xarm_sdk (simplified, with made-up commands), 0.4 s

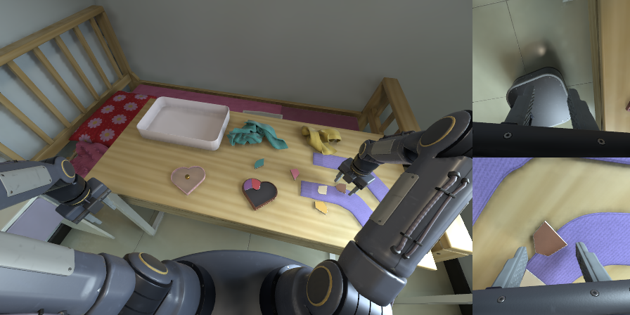R 454 -429 37, 0 0 -100, -84 -54 0, 63. L 262 418 162, 0 0 -100, 89 -46 0, 43. Base. Camera 47 2 748, 60 2 -80, 3 -100 0
right.set_servo_cartesian([454.0, -429.2, 37.3, 179.9, -0.2, -57.6])
right.set_gripper_position(484)
left.set_servo_cartesian([262.2, 417.7, 161.8, 180.0, 0.1, 62.6])
left.set_gripper_position(330)
base.move(0.0, 0.0, 0.0)

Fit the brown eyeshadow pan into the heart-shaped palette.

right.set_servo_cartesian([455.6, -431.8, 18.7, 180.1, 0.2, -58.1])
left.set_servo_cartesian([262.3, 417.8, 161.9, 180.0, 0.1, 62.6])
